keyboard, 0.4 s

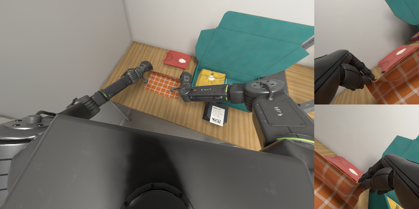R 169 586 463, 1 82 58, 19 -57 80, 0, tips 13 37 105, 20 42 105, 6 40 106, -11 38 102, -23 40 92. L -43 586 542, 36 81 45, -35 57 -74, 0, tips 10 -42 102, 19 -41 105, 0 -44 108, -11 -38 102, -23 -40 92. Base. Camera 1491, 0 91 40, 100 0 0

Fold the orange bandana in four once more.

R> a12 f21 s34 k1 j1 L> a13 f21 s34 k1
